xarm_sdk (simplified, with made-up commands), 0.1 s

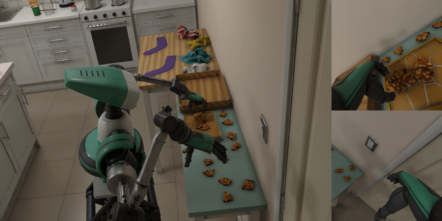R 318 -395 421, 3 -1 -100, 100 0 3, 96, tips 15 -12 123, 21 106 124, 4 106 125, -13 107 122, -28 104 102. L 475 423 58, 3 -1 -100, -100 -2 -3, 54, tips 15 -12 125, 24 -81 125, 6 -81 125, -10 -40 66, -21 -39 59. Base. Camera 131 -1295 1229, 8 83 -54, 98 -17 -12
right.set_servo_cartesian([317.5, -395.3, 421.0, 178.4, 0.3, 90.0])
right.set_gripper_position(850)
right.move_thumb(15.0, -12.0, 123.1)
right.move_index(21.1, 105.7, 124.2)
right.move_middle(4.0, 106.3, 125.3)
right.move_ring(-12.5, 106.7, 121.6)
right.move_little(-28.1, 104.4, 102.2)
left.set_servo_cartesian([474.8, 423.3, 57.7, -178.3, -0.6, -88.6])
left.set_gripper_position(475)
left.move_thumb(15.0, -12.2, 124.7)
left.move_index(23.9, -80.7, 125.1)
left.move_middle(6.3, -81.1, 125.2)
left.move_ring(-9.8, -40.3, 65.9)
left.move_little(-21.2, -39.4, 59.2)
base.move(0.0, 0.0, 0.0)

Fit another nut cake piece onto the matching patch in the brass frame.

right.set_servo_cartesian([317.5, -395.4, 421.0, 178.4, 0.3, 90.0])
left.set_servo_cartesian([462.3, 397.0, 68.1, -178.3, -0.6, -96.7])
left.set_gripper_position(391)
left.move_thumb(15.0, -17.1, 124.7)
left.move_index(23.9, -75.5, 125.1)
left.move_middle(6.3, -75.9, 125.2)
left.move_ring(-9.8, -40.2, 65.1)
left.move_little(-21.3, -39.4, 58.7)
base.move(0.1, -0.1, 0.0)
